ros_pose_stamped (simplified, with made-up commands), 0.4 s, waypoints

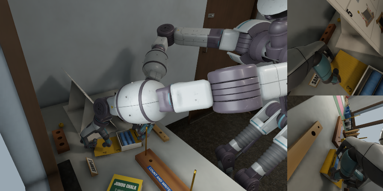R 738 -51 823, 61 6 -79, -10 99 0, 38, tips 21 18 143, 22 98 145, 8 54 93. L 924 -14 799, -19 8 -98, -92 33 21, 27, tips 24 -26 133, 24 -93 137, 9 -55 92. Base. Camera 874 630 1400, -21 -86 -46, -97 23 2
right_pose: {position: {x: 0.7378, y: -0.0508, z: 0.8228}, orientation: {x: -0.050, y: 0.944, z: 0.016, w: 0.325}}
right_gripper: {position: 0.0378}
right_thumb: {thumb_x: 0.0209, thumb_y: 0.0180, thumb_z: 0.1433}
right_index: {index_x: 0.0224, index_y: 0.0982, index_z: 0.1447}
right_middle: {middle_x: 0.0084, middle_y: 0.0542, middle_z: 0.0932}
left_pose: {position: {x: 0.9244, y: -0.0142, z: 0.7989}, orientation: {x: 0.572, y: -0.814, z: -0.088, w: 0.056}}
left_gripper: {position: 0.0270}
left_thumb: {thumb_x: 0.0244, thumb_y: -0.0263, thumb_z: 0.1334}
left_index: {index_x: 0.0241, index_y: -0.0927, index_z: 0.1367}
left_middle: {middle_x: 0.0087, middle_y: -0.0548, middle_z: 0.0924}
base: {forward: 0.0000, left: 0.0000, turn_left: 0.000}

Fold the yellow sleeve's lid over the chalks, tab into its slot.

right_pose: {position: {x: 0.7382, y: -0.0515, z: 0.8137}, orientation: {x: -0.048, y: 0.945, z: 0.025, w: 0.322}}
right_gripper: {position: 0.0404}
right_thumb: {thumb_x: 0.0281, thumb_y: 0.0150, thumb_z: 0.1443}
right_index: {index_x: 0.0225, index_y: 0.0986, index_z: 0.1449}
right_middle: {middle_x: 0.0084, middle_y: 0.0542, middle_z: 0.0938}
left_pose: {position: {x: 0.9030, y: -0.0199, z: 0.8475}, orientation: {x: 0.557, y: -0.801, z: -0.183, w: 0.125}}
left_gripper: {position: 0.0230}
left_thumb: {thumb_x: 0.0244, thumb_y: -0.0264, thumb_z: 0.1334}
left_index: {index_x: 0.0261, index_y: -0.0847, index_z: 0.1336}
left_middle: {middle_x: 0.0088, middle_y: -0.0548, middle_z: 0.0926}
